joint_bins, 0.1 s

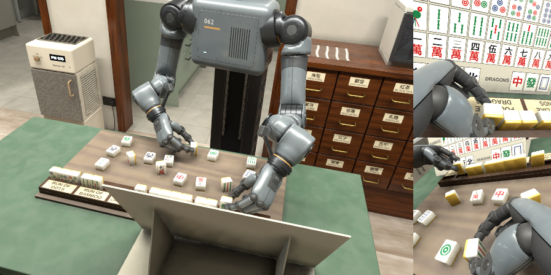R joints -5 13 -22 126 44 -70 39, 438 4 46, -29 76 -58, 96 23 -18, 12, tips 16 27 123, 25 66 124, 6 45 63, -13 42 57. L joints 19 12 6 97 35 -71 41, 658 217 70, 13 -72 -69, -94 -31 15, 7, tips 17 -30 123, 25 -61 125, 6 -45 64, -13 -42 57. Torso joints 613. Base. Camera 1302 377 675, -79 -29 -53, -37 93 5

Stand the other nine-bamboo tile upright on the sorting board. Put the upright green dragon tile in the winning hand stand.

123 127 127 129 125 134 126 0 128 128 128 128 128 128 128 128 128 128 128 128 125 127 125 130 126 133 133 0 128 128 128 128 128 128 128 128 128 128 128 128 128 128 128 128
